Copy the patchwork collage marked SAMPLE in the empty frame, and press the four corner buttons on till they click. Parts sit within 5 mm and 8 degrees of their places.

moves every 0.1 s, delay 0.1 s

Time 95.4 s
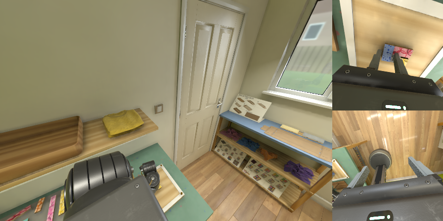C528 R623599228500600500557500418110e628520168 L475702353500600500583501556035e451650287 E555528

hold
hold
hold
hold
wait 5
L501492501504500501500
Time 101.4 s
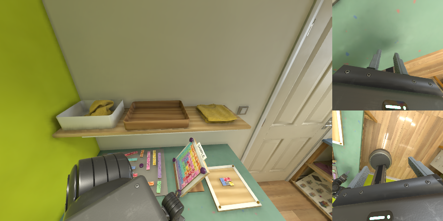C528 R623599228500600500557500418110e628520168 L507696306500600500582500443035e434645287 E555528

L485500542502487499500
L481501550503483499500
L480500554504482499500
L479500555505482500500
L479500557505482500500
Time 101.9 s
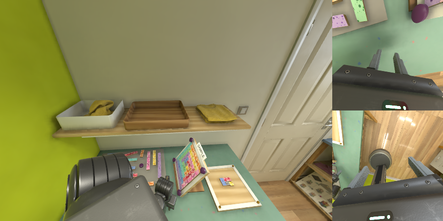C528 R623599228500600500557500418110e628520168 L499695329503600505594499465035e438647281 E555528

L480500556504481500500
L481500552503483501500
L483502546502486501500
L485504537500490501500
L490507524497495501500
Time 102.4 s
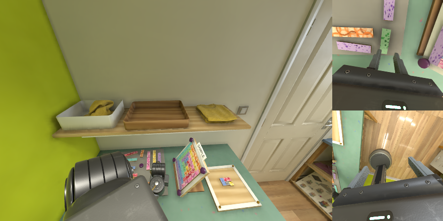C528 R623599228500600500557500418110e628520168 L490696352501600509599500490035e447649287 E555528

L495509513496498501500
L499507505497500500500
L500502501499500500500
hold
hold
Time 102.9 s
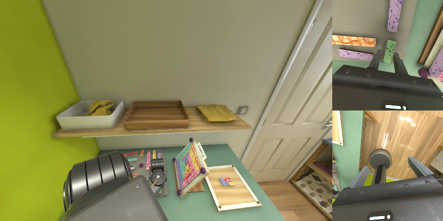C528 R623599228500600500557500418110e628520168 L488699359500600505600500494035e454650291 E555528

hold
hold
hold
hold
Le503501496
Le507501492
